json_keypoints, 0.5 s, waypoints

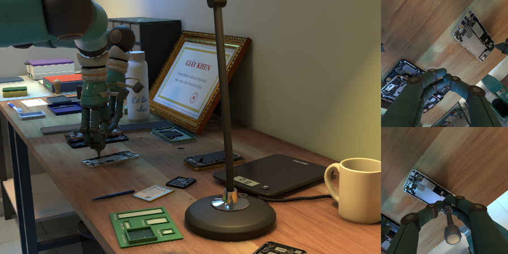R 504 -87 58, 0 -1 -100, -69 -72 0, 4, tips 0 -10 145, 12 9 146, -12 13 146. L 562 49 56, -29 -12 -95, -70 -65 29, 0, tips 0 6 145, 12 -4 146, -12 -3 146. Base. Camera 172 -1256 391, 43 87 -25, 90 -45 -2
{"right": {"points": [503.8, -86.6, 177.7, 512.3, -78.8, 57.7, 496.1, -95.9, 57.7], "thumb": [0.0, -9.6, 145.2], "index": [11.5, 9.2, 145.9], "middle": [-11.5, 13.0, 145.5]}, "left": {"points": [596.8, 62.5, 170.5, 555.5, 42.0, 59.3, 569.5, 55.1, 53.5], "thumb": [0.0, 5.7, 145.1], "index": [11.5, -3.9, 146.3], "middle": [-11.5, -3.2, 146.3]}, "base": [0.0, 0.0, 0.000]}

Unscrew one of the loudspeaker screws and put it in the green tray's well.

{"right": {"points": [503.9, -86.6, 174.2, 511.2, -80.2, 54.2, 497.4, -94.7, 54.3], "thumb": [0.0, 8.4, 136.2], "index": [11.5, 1.1, 141.9], "middle": [-11.5, -7.0, 136.4]}, "left": {"points": [596.5, 62.5, 170.2, 555.2, 42.1, 58.9, 569.1, 55.1, 53.2], "thumb": [0.0, 3.9, 144.4], "index": [11.5, -2.4, 145.4], "middle": [-11.5, -1.6, 145.9]}, "base": [0.2, 0.0, 0.000]}
